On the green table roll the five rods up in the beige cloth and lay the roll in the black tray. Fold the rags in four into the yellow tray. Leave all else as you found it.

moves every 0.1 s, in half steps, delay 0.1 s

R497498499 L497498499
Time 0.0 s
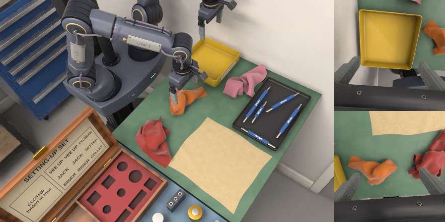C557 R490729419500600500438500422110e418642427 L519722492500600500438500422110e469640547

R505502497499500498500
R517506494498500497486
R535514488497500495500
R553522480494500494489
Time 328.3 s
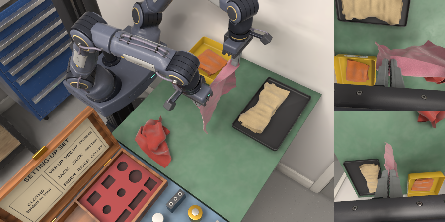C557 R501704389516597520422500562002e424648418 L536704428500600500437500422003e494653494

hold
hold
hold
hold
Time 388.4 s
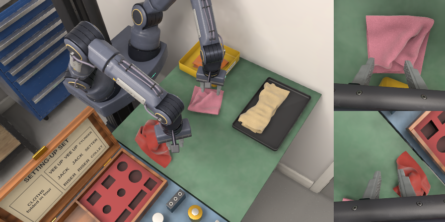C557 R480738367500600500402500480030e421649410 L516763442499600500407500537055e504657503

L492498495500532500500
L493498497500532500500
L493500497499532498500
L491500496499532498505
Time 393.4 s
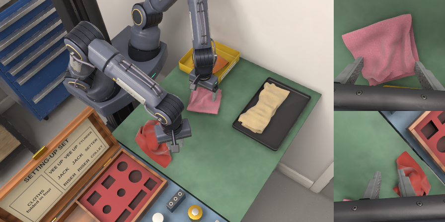C557 R480738367500600500402500480030e421649410 L509767442500600500417500556089e504657502

L498496492499466498500e498500492
L498496492499466498500
L498496492499466498494
L498496492499466498500
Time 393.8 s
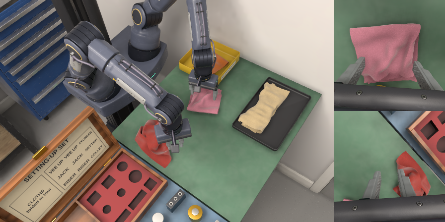C557 R480738367500600500402500480030e421649410 L509766440501600500407501536084e502656500

L498496492500466500500
L498496492502468499500
L498496492501468497494
L498496492499468498500
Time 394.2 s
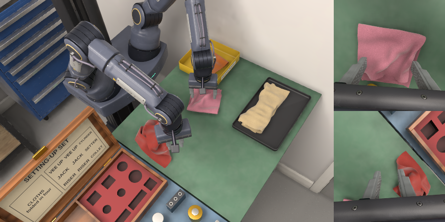C557 R480738367500600500402500480030e421649410 L508765438502600501401502510077e500655497

L499496494499466498500
L498496492499466498500
L498496492499466498494
L498496492499468498500
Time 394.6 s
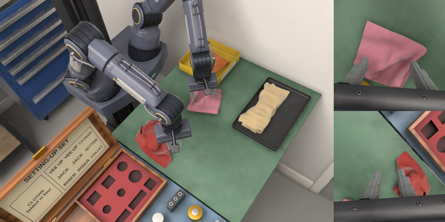C557 R480738367500600500402500480030e421649410 L508765436503600501401503486071e497655495

L499496494502466499500
L498496492502468499500
L499496491499466498494
L498496492499466498500
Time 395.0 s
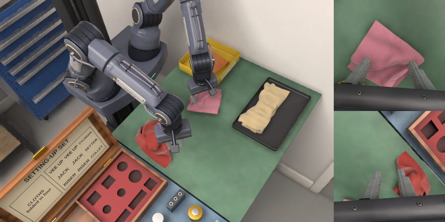C557 R480738367500600500402500480030e421649410 L508764435504600502406504466066e495654492

L499494494499466498500
L499496494499468498500
L499496494499468498494
L498496492502468499500
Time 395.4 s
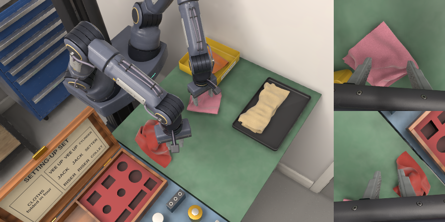C557 R480738367500600500402500480030e421649410 L508764433504600502418505443059e492654490

L498494492502466499500
L498496492499466498500
L498496492499468498494
L499496494499468498500
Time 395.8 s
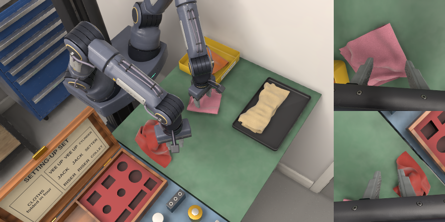C557 R480738367500600500402500480030e421649410 L508763431504600503432506427054e491654488

L498496492499466498500
L498496492499466498500
L499496494501468497500
L499496494500470500500
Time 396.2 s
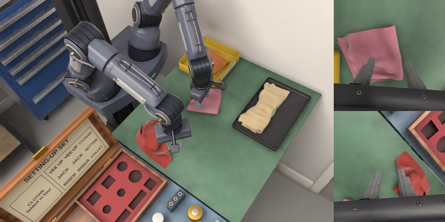C557 R480738367500600500402500480030e421649410 L508762429505600505454506412053e487654485

L499496494500470500493
L498496497499478498500
L499498498499486498500
L500498500500492500500
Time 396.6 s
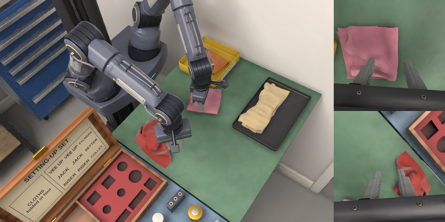C557 R480738367500600500402500480030e421649410 L507762428505600505468506405053e486654483

hold
hold
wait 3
L498504501
L496510500502498499495
